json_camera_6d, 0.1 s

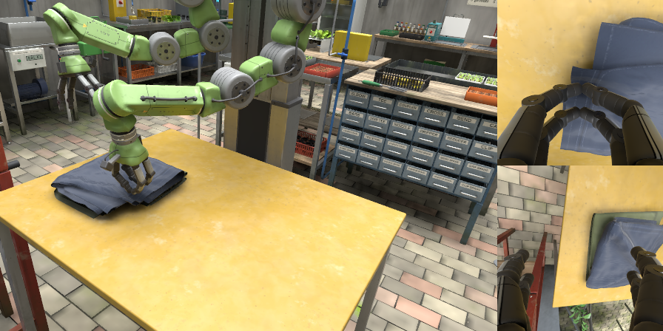R -520 -192 1176, 13 95 29, 92 0 -40, 126, tips 18 -74 147, 18 74 146, -18 74 147, -18 -75 146. L -298 54 994, 1 80 60, -92 -23 32, 0, tips 18 9 144, 18 -5 144, -18 -6 144, -18 7 144. Base. Camera 593, 7 -89 -45
{"right": {"position": [-0.520, -0.192, 1.176], "rotation": [0.377, -0.320, 0.869, 0.917, -0.004, -0.399], "gripper": 0.126, "thumb": [0.018, -0.074, 0.147], "index": [0.018, 0.074, 0.146], "middle": [-0.018, 0.074, 0.147], "ring": [-0.018, -0.075, 0.146]}, "left": {"position": [-0.298, 0.054, 0.994], "rotation": [-0.395, 0.558, -0.730, -0.919, -0.234, 0.318], "gripper": 0.000, "thumb": [0.018, 0.009, 0.144], "index": [0.018, -0.005, 0.144], "middle": [-0.018, -0.006, 0.144], "ring": [-0.018, 0.007, 0.144]}, "base": [0.000, 0.000, 0.000]}

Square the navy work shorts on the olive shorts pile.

{"right": {"position": [-0.520, -0.191, 1.176], "rotation": [0.377, -0.321, 0.869, 0.917, -0.004, -0.400], "gripper": 0.126, "thumb": [0.018, -0.074, 0.147], "index": [0.018, 0.074, 0.146], "middle": [-0.018, 0.074, 0.146], "ring": [-0.018, -0.074, 0.146]}, "left": {"position": [-0.298, 0.054, 0.994], "rotation": [-0.395, 0.559, -0.729, -0.919, -0.234, 0.318], "gripper": 0.000, "thumb": [0.019, 0.007, 0.144], "index": [0.018, -0.003, 0.144], "middle": [-0.018, -0.003, 0.143], "ring": [-0.018, 0.003, 0.143]}, "base": [0.000, 0.000, 0.000]}
